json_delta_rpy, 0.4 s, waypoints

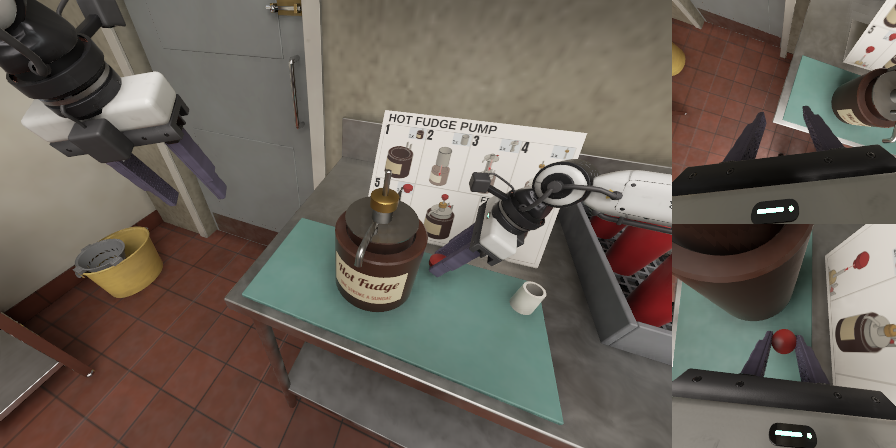R 537 -178 53, 17 39 -90, 92 -39 0, 40. L 458 250 260, 38 -8 -92, 14 -98 14, 66. Base. Camera 154 8 487, 74 7 -67, 9 -100 0

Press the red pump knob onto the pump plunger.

{"right": {"position": {"x": -2.4, "y": 18.6, "z": 152.6}, "rotation": {"roll": -1.7, "pitch": 0.9, "yaw": -14.2}, "grip": 0.01}, "left": {"position": {"x": 0.0, "y": 0.0, "z": -0.1}}, "base": {"forward": -0.2, "left": 0.0, "turn_left": 0.0}}
